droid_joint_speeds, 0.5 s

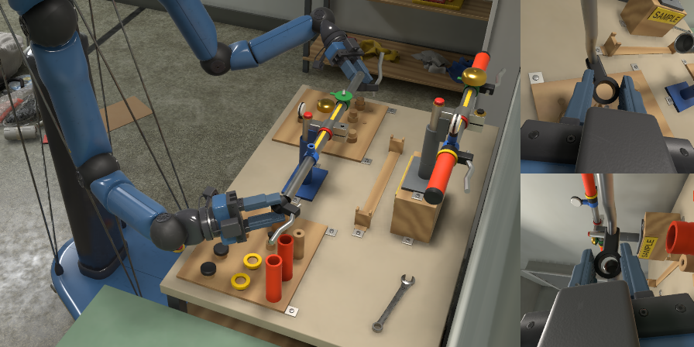R joints 28 9 95 93 -57 0, 634 -298 172, 85 50 18, 25 -7 -97, 32. L joints 32 17 97 59 -82 -40, 622 329 107, 74 -54 -40, -46 -84 30, 33. Torso joints 632. Base. Camera 1016 -1218 1088, -32 70 -64, 91 40 -1

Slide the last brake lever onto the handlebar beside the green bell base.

[0.00, 0.00, 0.00, 0.00, 0.00, 0.00, 1.00, -0.03, -0.17, -0.20, 1.06, 0.48, 0.30, 0.99, 0.000, 0.000, 0.000, 0.000]
